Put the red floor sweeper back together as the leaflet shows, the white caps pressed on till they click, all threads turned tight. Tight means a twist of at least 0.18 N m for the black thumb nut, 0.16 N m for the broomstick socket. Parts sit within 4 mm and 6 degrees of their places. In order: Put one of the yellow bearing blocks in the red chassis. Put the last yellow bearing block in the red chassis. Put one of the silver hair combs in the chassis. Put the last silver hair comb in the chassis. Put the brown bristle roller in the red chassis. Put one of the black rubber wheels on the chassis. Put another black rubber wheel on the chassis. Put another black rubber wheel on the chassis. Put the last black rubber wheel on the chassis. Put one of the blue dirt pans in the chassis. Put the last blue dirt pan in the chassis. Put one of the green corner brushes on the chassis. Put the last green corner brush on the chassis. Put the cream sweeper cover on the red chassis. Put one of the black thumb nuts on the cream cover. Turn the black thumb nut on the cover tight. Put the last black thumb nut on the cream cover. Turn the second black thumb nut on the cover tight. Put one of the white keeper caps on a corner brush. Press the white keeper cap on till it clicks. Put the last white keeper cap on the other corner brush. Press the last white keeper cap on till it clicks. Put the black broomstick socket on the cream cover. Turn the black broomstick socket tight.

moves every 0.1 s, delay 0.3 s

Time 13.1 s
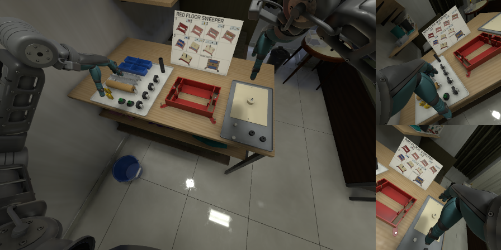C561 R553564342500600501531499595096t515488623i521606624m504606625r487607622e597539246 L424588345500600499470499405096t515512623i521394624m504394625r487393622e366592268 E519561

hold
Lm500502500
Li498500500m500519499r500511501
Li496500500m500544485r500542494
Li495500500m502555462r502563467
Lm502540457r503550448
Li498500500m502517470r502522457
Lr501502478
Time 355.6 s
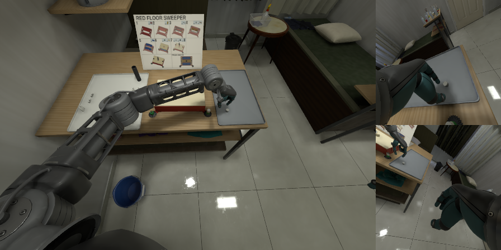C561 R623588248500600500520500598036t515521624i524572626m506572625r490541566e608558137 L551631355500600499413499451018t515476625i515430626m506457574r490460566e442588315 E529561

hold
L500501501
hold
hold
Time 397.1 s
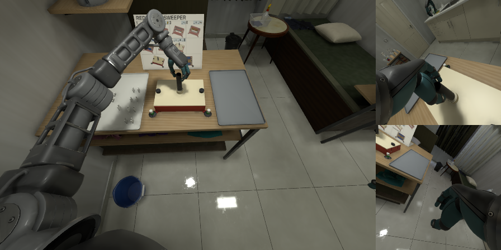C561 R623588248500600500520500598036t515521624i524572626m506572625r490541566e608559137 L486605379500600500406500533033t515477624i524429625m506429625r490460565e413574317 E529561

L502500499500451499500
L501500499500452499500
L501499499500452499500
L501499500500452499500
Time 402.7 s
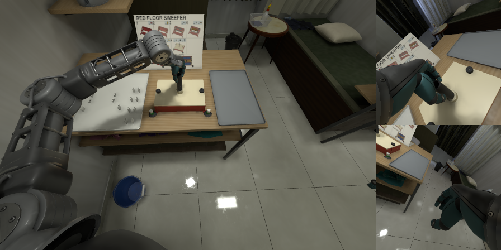C561 R623588248500600500520500598036t515521624i524572626m506572625r490541566e608559137 L486605379499600500479500402033t515477624i523430625m506429625r490460566e401571314 E529561

L500500500499445501500t500495500i500504500m500505500
L500500500500464501500t500495500i500504500m500505500
L500501500500489501500t501500500i500504500
L499501499499520501500t501494498i500502499m500503498
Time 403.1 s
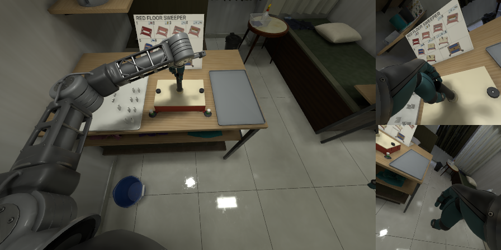C561 R623588248500600500520500598036t515521624i524572626m506572625r490541566e608558137 L486605379501600500557500418025t515473625i523433625m506433625r490460566e421571319 E529561

L500501499499544500500t502480494i499507498m499508496r500500498e458497495
L500501498499556500500t502477492i499508497m499509496r500500497
L500500499500558500500t502475491i498511497m500511496r500500497
L500500499500558500500t502473490i498514496m500513495r500500497
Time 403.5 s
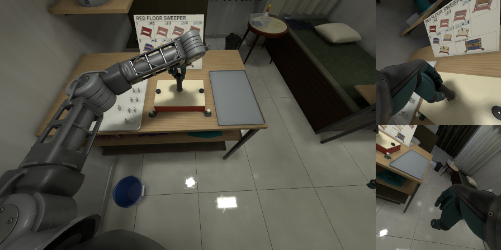C561 R623588248500600500520500598036t515521624i524572626m506572625r490541566e608559137 L486605379499600500558500419022t515472624i524435625m506435625r490460566e416571318 E529561

L500500499500557499500t502471488i498516495m500515494r500500497
L500500499500554499500t502472489i498515495r500500497e473501489
L501500500500550499500t502474489i498514495m500514494r500499497
L501500500500548500500t502476490r500499497
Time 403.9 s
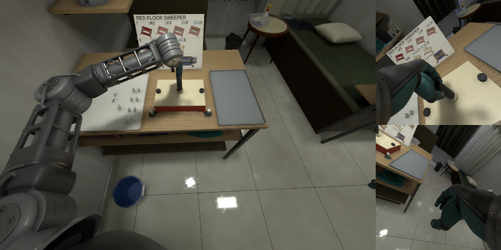C561 R623588248500600500520500598036t515521624i524572626m506572625r490541566e608559137 L486605379499600500470500404019t515469624i524435625m506435625r490460561e399572313 E529561

L501500500499548500500t502477491i498512496m500513494
L501500500499549500500t502478492i498511497m499512495r500499498
L501500500500549500500
L501500500500550500500r500499499
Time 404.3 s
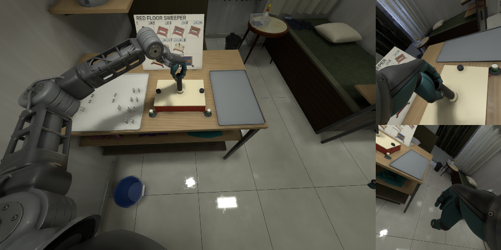C561 R623588248500600500520500598036t515521624i524572626m506572625r490541566e608559137 L486605380499600501421500439019t514469624i524435625m506435625r490459558e396573312 E529561

L501500500500552500500e546497513
L501500500500553500500t502481493i499509497m500509496
L501500499500538500500t501492498i500504499m500504499
L501500499500517500500t500501500i500499500m500499500
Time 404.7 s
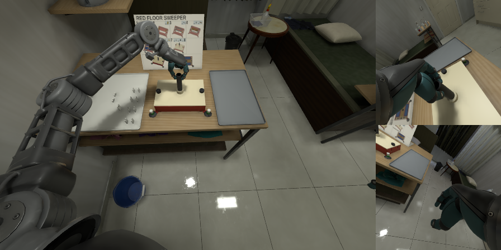C561 R623588248500600500520500598036t515521624i524572626m506572625r490541566e608559137 L486605380500600500400500505019t514470624i523435625m505436625r490458556e410574316 E529561

L500500499500504501500t500502500i500496500m500496500
L500500499t499503500i500494500m500494500
Lt500504500m500494500r500501504
Lt500504500m501497501r500502506
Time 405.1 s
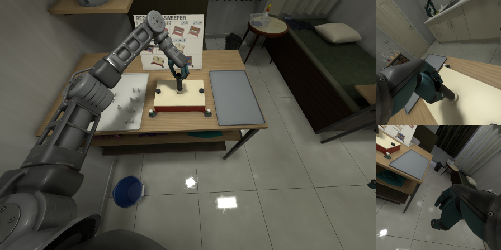C561 R623588248500600500520500598036t515521624i524572626m506572625r490541566e608559137 L486605379501600500412501547024t515473624i524434625m505434625r490457556e421572319 E529561

Lt501503500r500502507
L499500500500499500500t501501500r500501505
L499500501500482500500r500500504
L499500500500461500500e452507492
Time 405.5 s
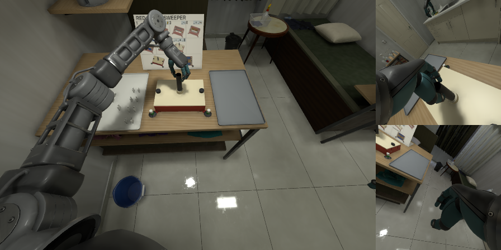C561 R623588248500600500520500598036t515521624i524572626m506572625r490541566e608559137 L486605379500600500412500547033t514477624i524430625m506429625r490459561e421572319 E529561

L498500499500450500500
L499500498500449500500
L502500499500450499500
L502500499500452499500e473493490
